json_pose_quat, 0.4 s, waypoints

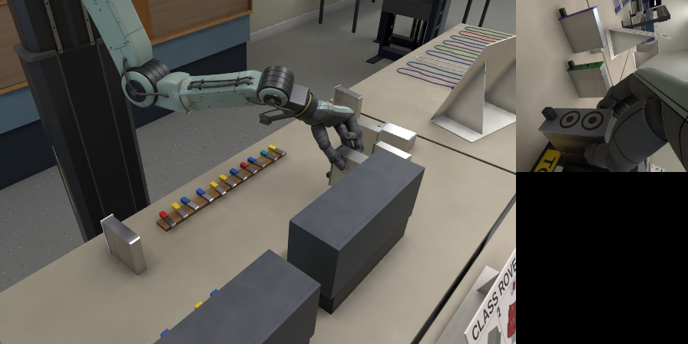R 624 332 157, 62 5 -79, -8 100 1, 34, tips 20 29 149, 31 81 150, 8 81 150, -14 52 67. Base. Camera 1099 -402 754, -59 54 -60, 68 73 0
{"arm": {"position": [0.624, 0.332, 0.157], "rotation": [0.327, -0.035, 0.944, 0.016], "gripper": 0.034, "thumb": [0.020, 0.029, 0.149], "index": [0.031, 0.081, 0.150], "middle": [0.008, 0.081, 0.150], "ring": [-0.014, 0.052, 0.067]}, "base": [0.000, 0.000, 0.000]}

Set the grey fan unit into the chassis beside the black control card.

{"arm": {"position": [0.627, 0.332, 0.158], "rotation": [0.329, -0.035, 0.943, 0.016], "gripper": 0.019, "thumb": [0.023, 0.063, 0.138], "index": [0.029, 0.065, 0.145], "middle": [0.007, 0.066, 0.144]}}
